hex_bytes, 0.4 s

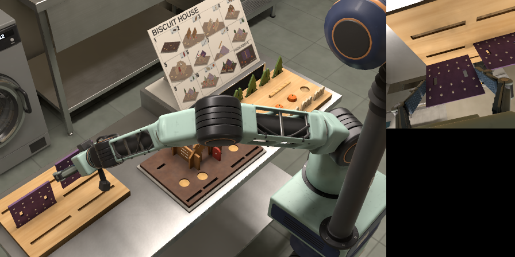R -345 1076 950, -51 71 49, -70 0 -72, 129. Base. Camera 1196, 0 70 71, 100 0 0

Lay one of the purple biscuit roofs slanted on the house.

5A96B44E063793C61B165800800800
